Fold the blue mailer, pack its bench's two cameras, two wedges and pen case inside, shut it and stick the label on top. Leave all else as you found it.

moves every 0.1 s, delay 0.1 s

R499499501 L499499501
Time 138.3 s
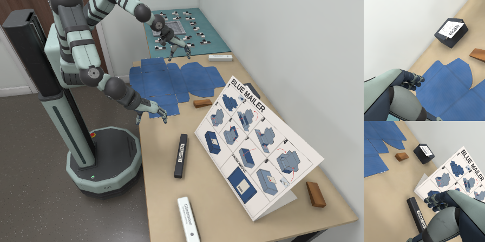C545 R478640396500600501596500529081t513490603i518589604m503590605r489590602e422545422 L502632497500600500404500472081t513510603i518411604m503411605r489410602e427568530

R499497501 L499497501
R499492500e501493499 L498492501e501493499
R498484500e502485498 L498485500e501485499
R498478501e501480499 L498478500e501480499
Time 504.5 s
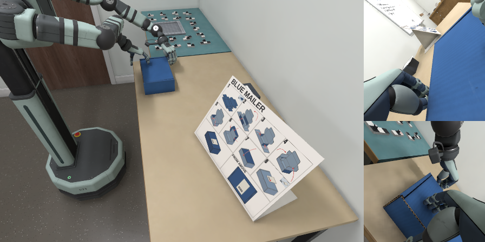C545 R447655526503600501596497529077t513495605i517584605m502585605r489584602e429588457 L489661534519595476440531574000t512463603i518456605m504458605r490458602e408588563

Rm503491501e486534490
R496504500500499503500e484532491
R496504500e483530491
R497504500e483527492
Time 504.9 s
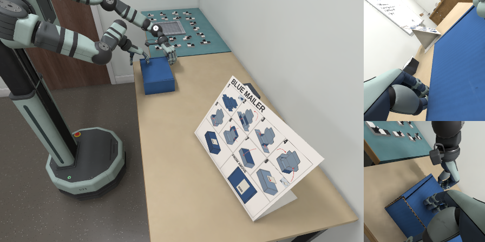C545 R447655526502600501596498529075t513495605i517584605m504581605r489584602e423603453 L489661534519595476440531574000t512463603i518456605m504458605r490458602e408588563

Re484524492
R497504500m501495502e485521492
R497504500500499501500m501496502e486518492
Rm501497501e488515492 Lt502498499
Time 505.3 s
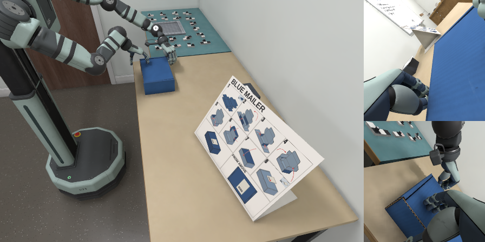C545 R447656526501600500596499529074t513495605i517584605m504580606r489584602e415613450 L489661534519595476440531574000t512463603i518456605m504458605r490458602e408588563

R497504500m501498501e489513493
R498504500e489511494
Rm501499501e490509494
Re491508496
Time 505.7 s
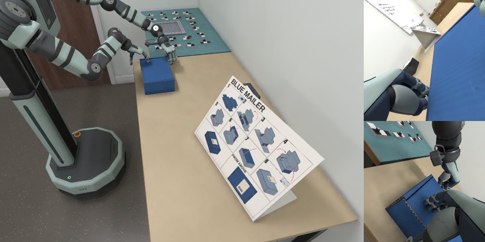C545 R446656526501600500596499529074t513495605i517584605m503580606r489584602e410619447 L489661534519595476440531574000t512463603i518456605m504458605r490458602e408588563

R498503500500500501500m502500500e491508497
Rm502501500e491508498
R499493498500500500500 L501493499
R499473495501499497500m501502500 L509481501
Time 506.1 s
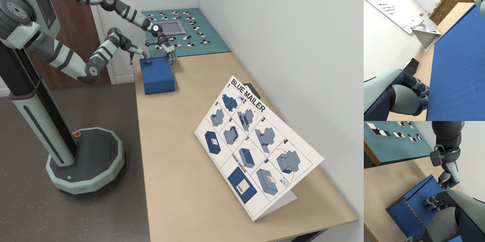C545 R446656526501600500596499529075t513495605i517584605m504581606r489584602e407622445 L489661534519595476440531574000t512463603i518456605m504458605r490458602e408588563

R500460486502500494500m499502500 L511468503
R500467471503503491500 L501462503
R501477460503504489500 L489465507501498500500
R502481453503504488500 L477476513501495500500
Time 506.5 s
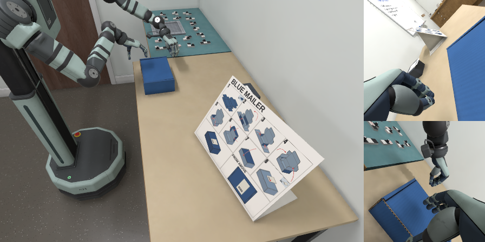C545 R447642518512599503596488527076t513495605i517584605m504583606r489584602e409621439 L492648536519595476440531574000t513463603i518456605m504458605r490458602e410578565

R502482451503504488500 L469485518501492501500
R502483450503505489500 L466489520501492501500
R504486450502505489500e518459451 L465491521501493501500
R507489450502506489500 L465491521500493502500
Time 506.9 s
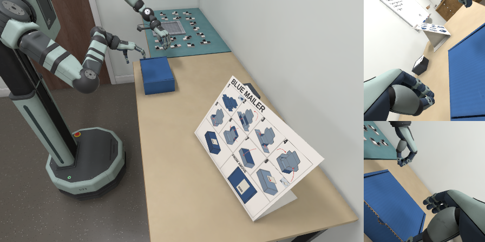C545 R449633494533594506592466519076t513495605i517584605m504583606r489584602e420605411 L477641546521596481431529566000t513463603i518456605m504458605r490458602e404553577

R510492450501508489500 L465491521500493502500
R511494450501508489500 L466491521501493501500
R512494450501508489500 L466491521501493501500
R512494449501509489500 L466491521501493501500
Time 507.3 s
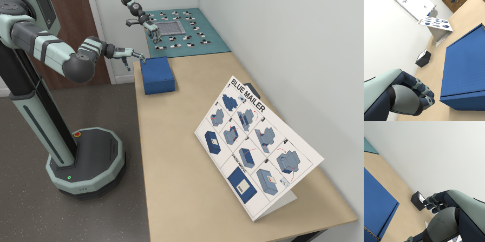C545 R454629474548587505587451509076t513495605i517584605m504583606r489584602e425587400 L465637554522596484424527559000t513463603i518456605m504458605r490458602e398544583

R510495459501508491500 L472493517501494501500
R505497480 L486496508
R501500495
L500500500
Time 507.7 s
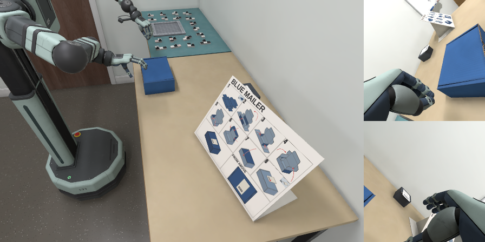C545 R457627461557582502582443502076t513495605i517584605m504583606r489584602e425574394 L456635560522597486420526554000t513463603i518456605m504458605r490458602e390538588

R500500500
hold
hold
R497499500 L498499501
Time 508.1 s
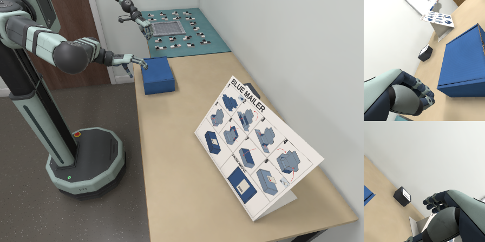C545 R458627461557582501582443501076t513495605i517584605m504583606r489584602e425575394 L456635560522597486420526554000t513463603i518456605m504458605r490458602e390538588

R498500501
hold
R499500500
Lt501498499
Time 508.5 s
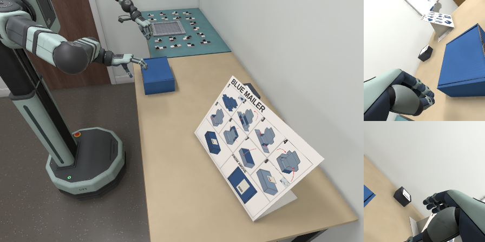C545 R457627461557582501582443501076t513495605i517584605m504583606r489584602e425575394 L456635561522597486420526554000t513463603i518456605m504458605r490458602e390538588

Rt500501500i500498500r500498500 L499499500499499500500
Rt500504500i500495500m500496500r500495500 L501499502496494503500t501503500i500498500m500497500r500496501
Ri500495500r500495500 L503499505493489507500t501513501i500489501m500491500r499487501
Rt500504500i500495500r500495500 L504499507491487509500t501520501i500487500m500482501r500483501
Rt500504500i500495500m500496500r500495500 L504498507490486509500i500485500m500486500r500487499
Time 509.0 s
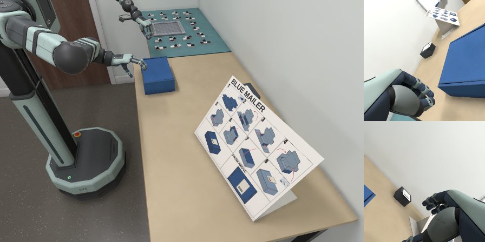C545 R457627461557582501582443501069t513499605i517579605m504580606r489580602e425575394 L456635562518597482414524545000t513467603i518453605m504455605r489454603e390538589

Ri500495500m500496500r500495500 L503499507490486509500m500488500r501492499
Rt500504500i500495500m500496500r500495500 L503499507491486509500t499504500r500495499
Ri500495500m500496500r500495500 L503499507491486508500m500497500e497505505
Rt500503500i500495500m500495500r500495500 L504498507491486507500
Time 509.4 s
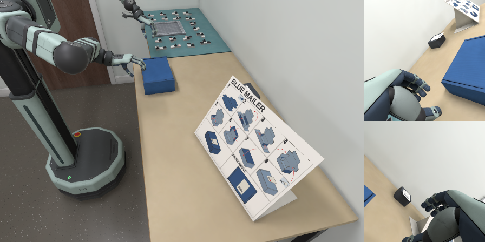C545 R457627461557582501582443501059t513503605i517573605m504576606r489574602e425575394 L458635565509595469403515520032t513484604i518438605m503439605r490439602e388539591

Rt500503500i500495500m500495500r500495500 L503499506490485508500
Rt500503500i500495500m500495500r500495500 L503499506490485508500t500499500
Rt500504500i500495500m500495500r500495500 L503499506491485507500
Ri500495500m500495500r500495500 L503499507491485507500
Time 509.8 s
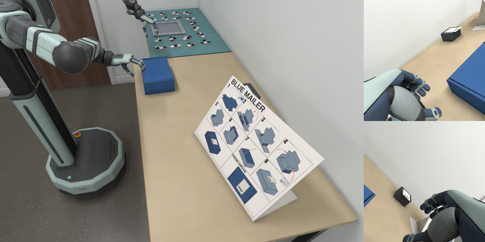C545 R457627461557582501582443501051t513506605i517568605m504571606r489568602e425575394 L460635567506591458400506499033t513484604i518438605m503438605r489438602e387540592

Rt499504500i500495500m500494500r500495500 L502499507491485506500
Rt499504500i500495500m500494500r500495500 L502499506491485506500
Rt500504500i500495500m500494500r500495500 L502499506491485506500
Rt500505500i500495500m500494500r500495500 L503499506491484506500
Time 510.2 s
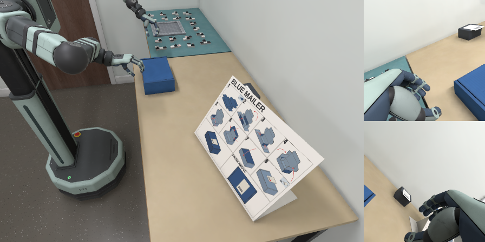C545 R457627461557582501582443501040t512510605i517561605m504564606r490562602e425575394 L462634570508584447403494476032t513483604i518438605m503438605r489438602e386541594

Rt500505500i500495500m500494500r500495500 L502500506491484506500
Rt500505500i500495500m500494500r500495500 L502500506491484505500
Rt500505500i500495500m500494500r500495500 L502499506491484505500
Rt500506500i500495500m500494500r500495500 L502499506491484505500
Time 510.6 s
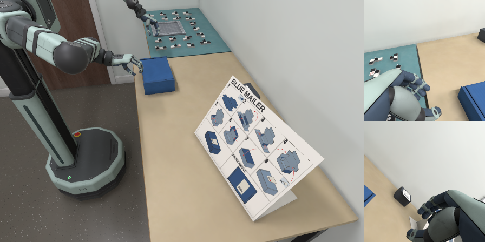C545 R457627461557582501582443501028t513516605i517555605m504557606r490556602e425575394 L463634573515577438413481455032t513483604i518438605m503438605r489438602e385542595

Rt500506500i500495500m499494499r500495500 L502499505491484504500
Rt500506500i500495500m499494499r500495500 L501500505492484504500
Rt500506500i500495500m500494500r500495500 L501500505491484505500
Rt500506500i500494500m500495500r500495500 L501499505491484505500
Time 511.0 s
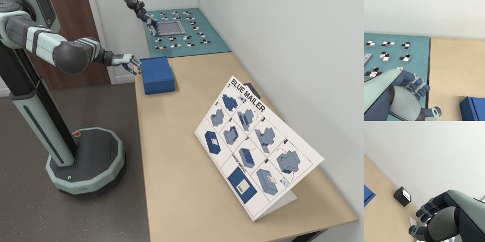C545 R457627461557582501582443501015t513522605i517550605m503549605r490550602e425575394 L465634575525570433428467439032t513483604i518438605m503438605r489438602e384543596

Rt500507500i500494500m500495500r500495500 L501499505491484504500
Rt500507500m500496500r500495500 L501499505491484503500
Rt500507500m500497500 L501500505492484503500
Rt500507500 L502499504492484503500
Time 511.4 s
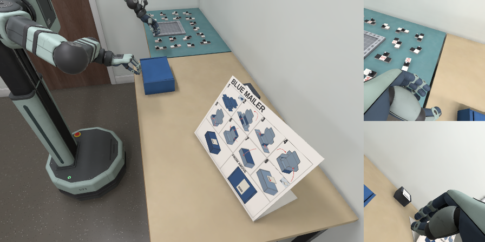C545 R457627461557582501582443501002t513529605i517544606m503543606r489544602e425575394 L466634578538562431447454429032t513483604i518438605m503438605r489438602e383544597

Rt500505498i500497499m500498499 L501499504491483504500
Rt501512495i500493497m500497498 L501499505491483503500
Rt501513495i500492497 L501499504492484503500
L501499504492484503500
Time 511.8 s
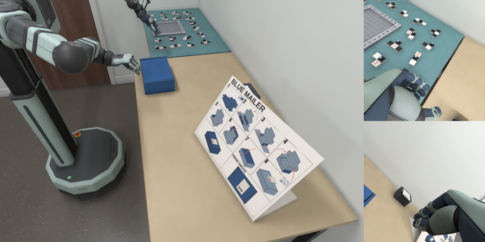C545 R457627461557582501582443501000t513535604i518542605m503541605r489542602e425575394 L468634580552555435469442425032t513483604i518438605m503438605r489438602e382545597

Rt501503499i499497499m501500500 L502499504492483503500
L502500504492483502500
Ri499497499 L501500504492483502500
Rt500503499m500499500 L501499504491483502500
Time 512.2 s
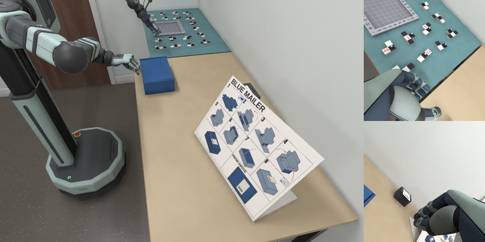C545 R457627461557582501582443501000t512535604i518543606m504541605r489542602e425575394 L469634583565550443490431428032t513483604i518438605m503438605r489438602e383545597

L501498503492483502500
L501499503492483502500
L501499503492483502500
L502499503492483502500
